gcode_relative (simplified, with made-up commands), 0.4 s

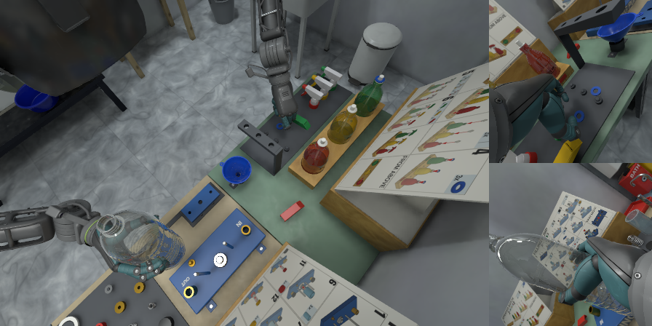R 498 -197 240, 52 85 9, 85 -52 -7, 74, tips 12 3 124, 21 92 125, 4 92 125, -12 95 122. L 427 303 37, 0 0 -100, -90 44 0, 21, tips 17 -22 107, 17 -72 107, 6 -44 75, -10 -40 66. Base. Camera 697 -78 710, -34 24 -91, 73 68 -9

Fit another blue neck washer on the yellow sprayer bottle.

T1 G91 G1 X0.0 Y0.0 Z0.0 A0.0 B0.0 C0.0 S58.8
T2 G91 G1 X-1.4 Y-1.6 Z-11.8 A-0.3 B-0.2 C0.2 S21.7
